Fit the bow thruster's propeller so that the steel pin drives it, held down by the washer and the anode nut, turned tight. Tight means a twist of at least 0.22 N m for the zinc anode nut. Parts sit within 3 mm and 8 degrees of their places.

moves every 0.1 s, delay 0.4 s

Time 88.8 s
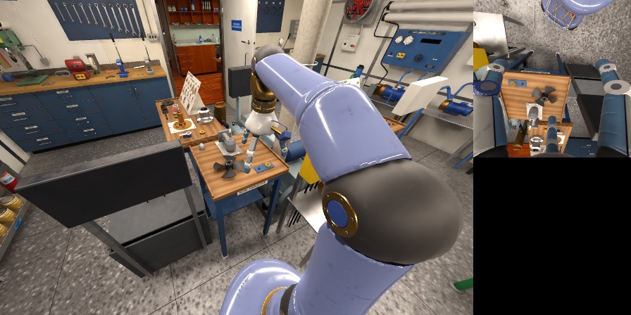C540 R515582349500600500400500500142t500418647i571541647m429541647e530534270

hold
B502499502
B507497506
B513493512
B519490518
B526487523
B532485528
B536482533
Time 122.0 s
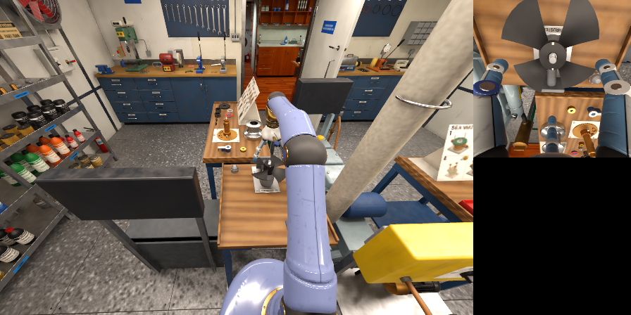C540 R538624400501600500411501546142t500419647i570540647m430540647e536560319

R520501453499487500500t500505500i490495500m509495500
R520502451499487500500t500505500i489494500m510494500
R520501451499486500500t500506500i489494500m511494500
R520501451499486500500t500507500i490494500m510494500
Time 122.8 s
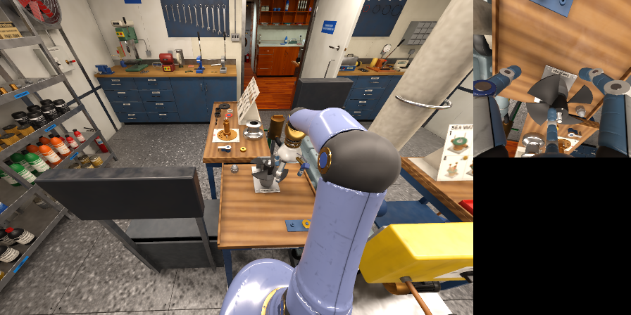C540 R551626364500600501401500512094t500440647i545526646m454526647e539539287

R520529471499486500500t500509499i496497494
R520533475499487500500t500511493i497498496m503498495
R520533476499487500500t500512489i498499497
R519532477500487500500t500508497i494497497m506497496
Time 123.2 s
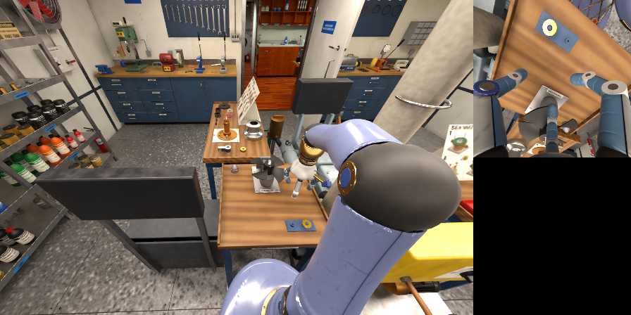C540 R559632347500600501400500492067t500451647i533519640m467519640e539535276

R517530479500488499500t500499500i500500499m500500499
R512522484500492499500t500501498
R508514490500495500500t500505497i496498499m504498499
R504506495500497500500t500511496i488493495m512493495
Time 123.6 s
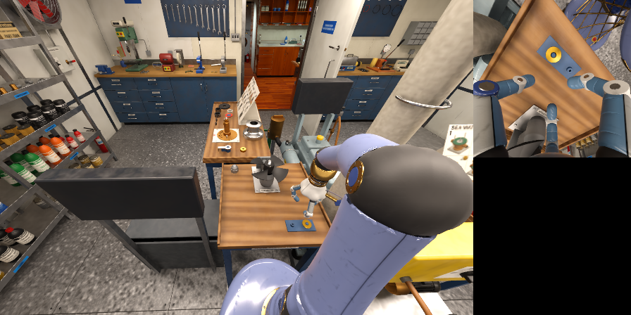C540 R568646336499600500404499472053t500464638i529517635m471517635e541536276

R501502498t500500498i501501501m499501501
hold
hold
Ri504502501
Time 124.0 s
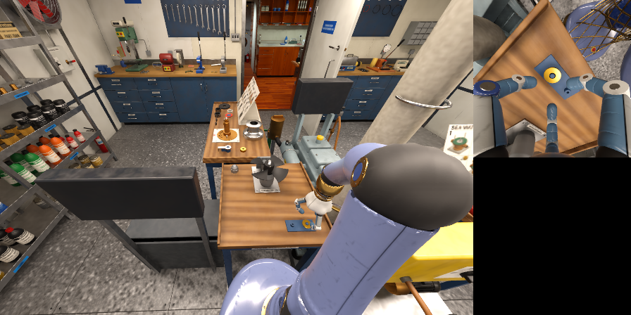C540 R572653331499600500407500463038t500471637i522513633m478513633e544536278

hold
hold
R500505500t500504497i499500499m501500499
R500512500t500506497i495497498m505497498
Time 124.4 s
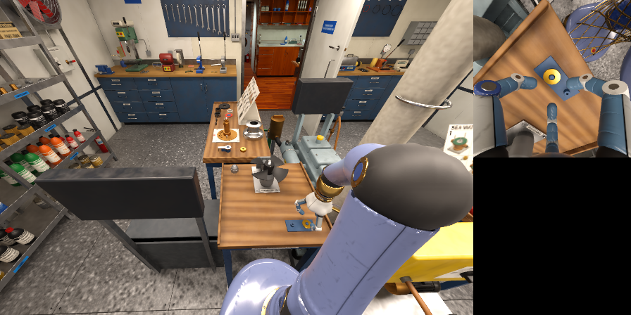C540 R571653331500600500407500463052t500465636i529517636m471517636e544536278

R500518500t500503498i499499498m501499498
R500522500i497498499m502498499
R500521500t500505498i491495496m508495496
R500516500t500511495i484491492m516491492
R500510500t500499500i501501499m499501499
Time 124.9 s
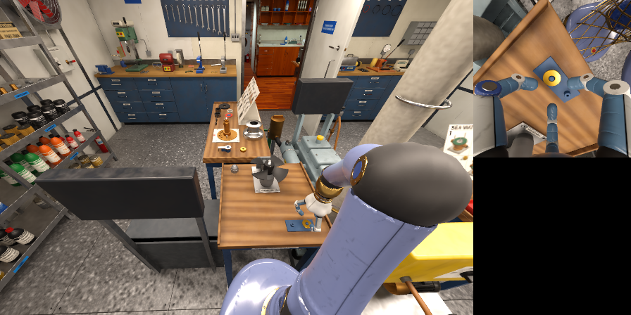C540 R571657331500600500407500463046t500470633i527516634m473516635e545537281

R500506500i507504502
hold
hold
hold
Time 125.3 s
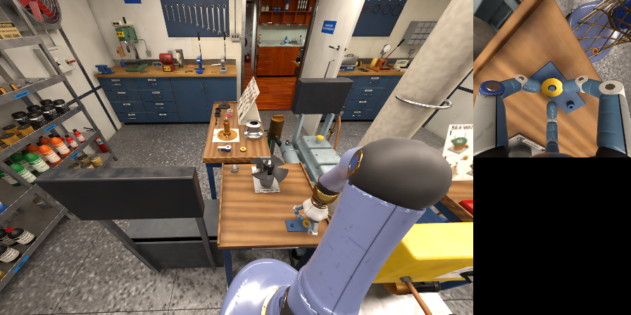C540 R571665331500600500407500463026t500477630i517510629m483510629e548539286

hold
Rt500503500i495497500m505497500
Rt500509500i491495500m509495500
Rt500506500i496497500m506497500
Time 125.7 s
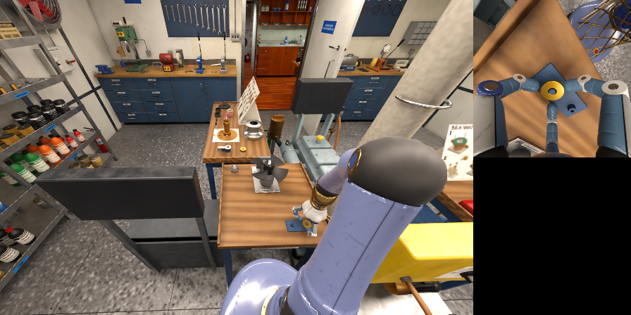C540 R571666331500600500407500463045t500469633i526515633m474515632e548540286

Rt500505500i496497500m504498500
Rt500499500i499499500m501500500
Rt500501498i495498498m504497498
Rt500502498i495497497
Rt500503498i494497497m505497497
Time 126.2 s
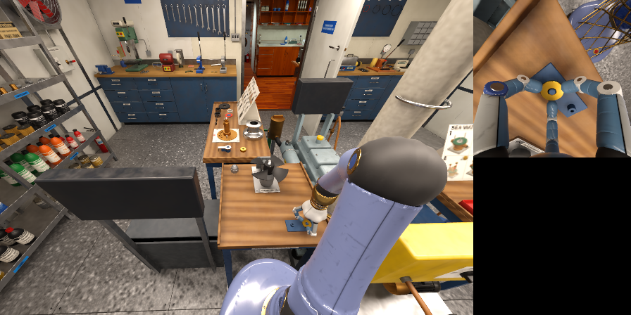C540 R571666331500600500407500463032t500476633i521512633m480512633e548540286

Rt500504499i493497497m506496497
Rt500504498
Rm507496497
hold
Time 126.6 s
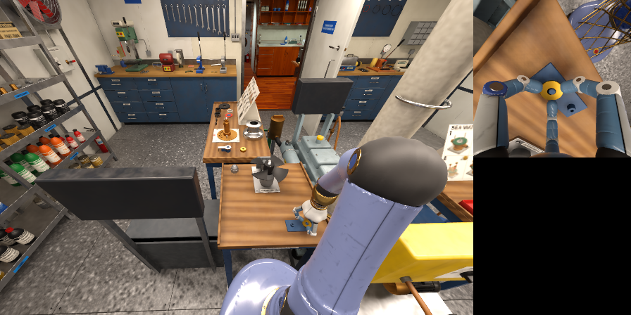C540 R571666331500600500407500463031t500475632i520511633m480511633e548540286

hold
R500497500
R500492501
R497482505500498499500
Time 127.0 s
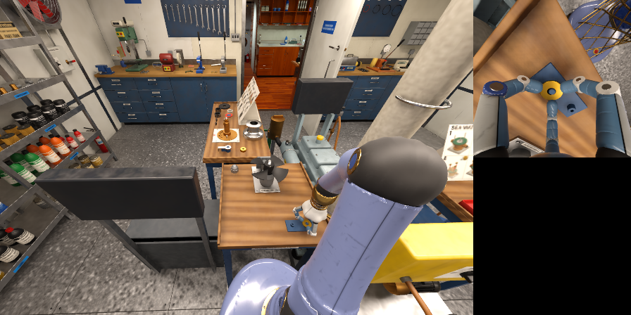C540 R571666331500600500407500463031t500475632i520511633m480511633e548540286

R493472511500495499500
R488463519500491500500
R485456526500488501500i492496496m506495496
R482452530500486500500t500505498i491496495m507495495
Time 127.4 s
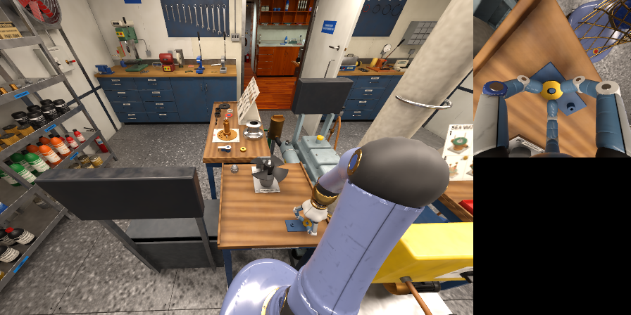C540 R571663332500600500407500463030t500475632i520511633m481512633e547538284

R481453532499486500500m507494495
R478458536499486501500t500506497i490495494m508494495
R476465541500485501500
R473473545500485500500
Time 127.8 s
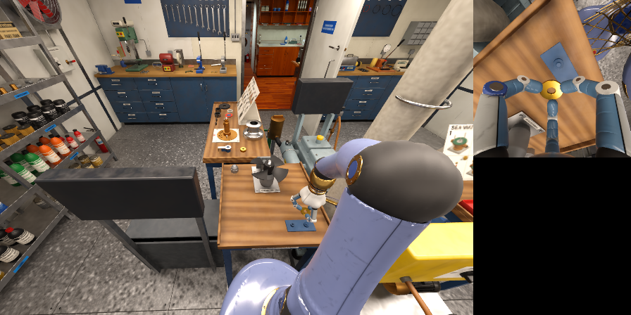C540 R566647341501600500413501450030t500475632i520511633m481511633e542536279

R470480549500486500500
R469485551500486501500
R470488550500485501500
R472491546501486501500
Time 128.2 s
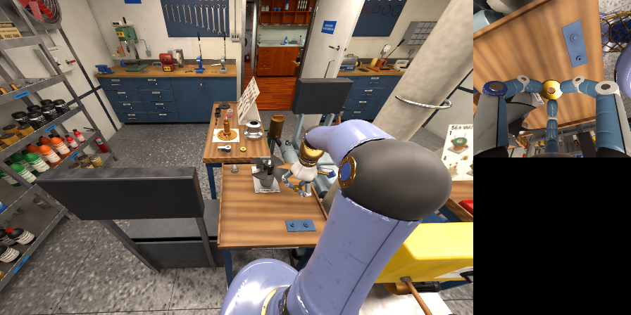C540 R557629357501600500426501433030t500475633i520511633m481511633e541538284

R475495541501488500500
R482499530501490500500
R488501520501493500500
R495500509
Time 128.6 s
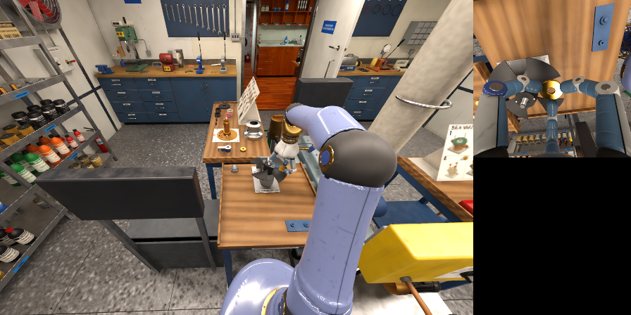C540 R543622380500600499444500417030t500475633i520511633m481511633e542545301

R498500503t500505498i493497496m505496497
hold
hold
hold
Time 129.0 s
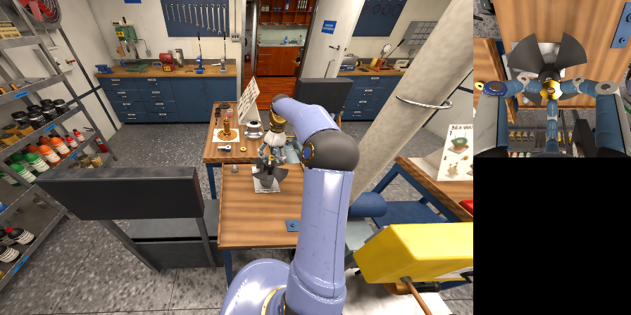C540 R538622390501600499453500412030t500475633i520511633m481511633e540551309

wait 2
R500501500
R500503500
R499506499
R499507498
R499508498
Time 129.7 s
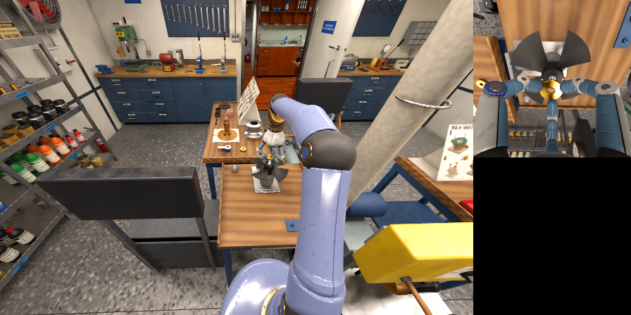C540 R538622390501600500453500412030t500475633i520511633m481511633e540551309

R500509499499500500500
R500510500
R500509500
R500509499
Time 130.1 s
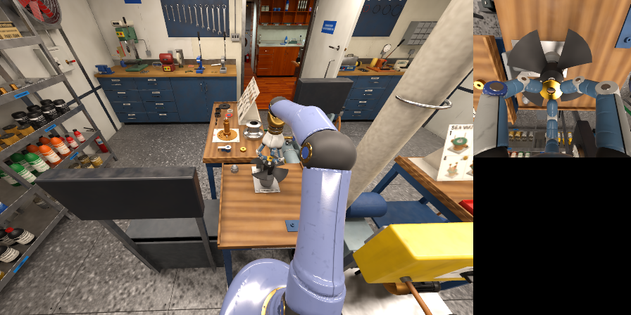C540 R537625389501600500453500412030t500475633i520511633m481511633e541551309

R500508500t500505497i494496496m505495496
R500506500
R500503500
R500501500
